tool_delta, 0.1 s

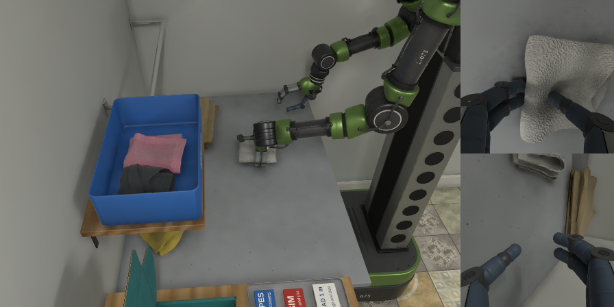R 189 914 1253, -77 64 -3, -64 -77 -3, 43, tips 0 -30 146, 12 30 147, -12 30 147. L 74 979 1022, -6 98 20, 4 -19 98, 30, tips 0 23 143, 12 -24 145, -12 -24 145. Base. Camera 1001, -2 68 73, 100 3 0

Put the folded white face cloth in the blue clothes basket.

R500500500500500500501t500501500i500500500m500500500 L500502502497500500473t500484495i500513498m500513496 B500500500
